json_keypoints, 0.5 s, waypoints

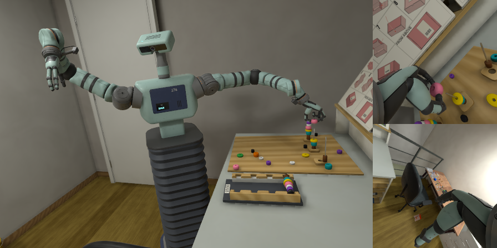R 337 -421 513, 0 0 -100, 100 0 0, 81, tips 13 -10 103, 18 89 104, 3 90 105. L 307 679 163, 0 0 -100, -50 -87 0, 15, tips 14 -20 91, 14 -57 92, 5 -38 53. Base. Camera 1279 -111 565, -95 15 -29, 19 97 -13
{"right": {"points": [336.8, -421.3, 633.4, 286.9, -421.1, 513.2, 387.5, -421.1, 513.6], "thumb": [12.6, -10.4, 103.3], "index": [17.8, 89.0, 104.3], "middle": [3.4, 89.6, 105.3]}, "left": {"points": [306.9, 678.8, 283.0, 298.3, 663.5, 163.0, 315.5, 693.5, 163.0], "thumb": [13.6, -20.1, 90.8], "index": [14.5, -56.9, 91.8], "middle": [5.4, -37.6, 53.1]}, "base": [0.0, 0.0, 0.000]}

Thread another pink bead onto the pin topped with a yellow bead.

{"right": {"points": [338.1, -420.8, 633.4, 288.2, -420.5, 513.3, 388.8, -420.6, 513.6]}, "left": {"points": [308.6, 679.6, 278.5, 303.4, 670.5, 158.6, 313.5, 688.0, 158.5], "thumb": [13.5, -25.0, 88.8], "index": [15.6, -49.7, 89.3], "middle": [5.4, -37.2, 53.4]}, "base": [-0.1, 0.0, 0.000]}
